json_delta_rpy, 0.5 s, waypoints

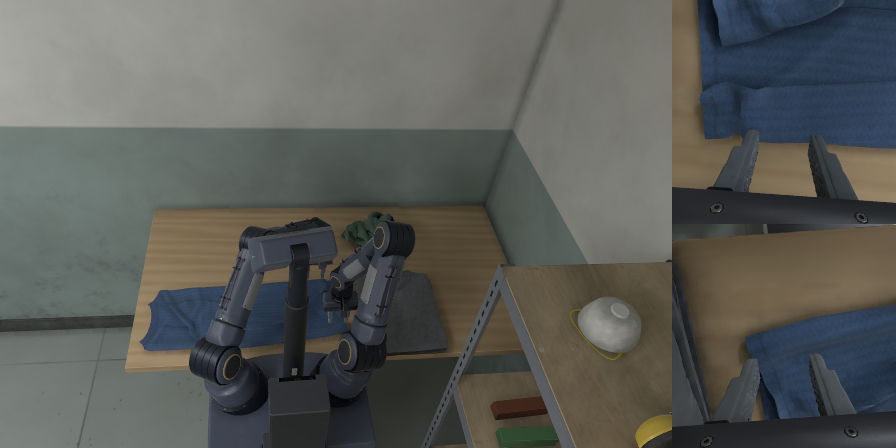R 321 -184 65, 0 0 -100, 0 100 0, 42. L 511 -123 78, -1 1 -100, 0 100 1, 42. Base. Camera -777 85 1603, 70 -14 -70, -13 -99 8

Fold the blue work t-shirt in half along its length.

{"right": {"position": {"x": -4.3, "y": -1.9, "z": -8.9}, "rotation": {"roll": -0.6, "pitch": 0.1, "yaw": 0.0}}, "left": {"position": {"x": 3.6, "y": -59.1, "z": -21.1}, "rotation": {"roll": -0.6, "pitch": -0.8, "yaw": 0.0}}}
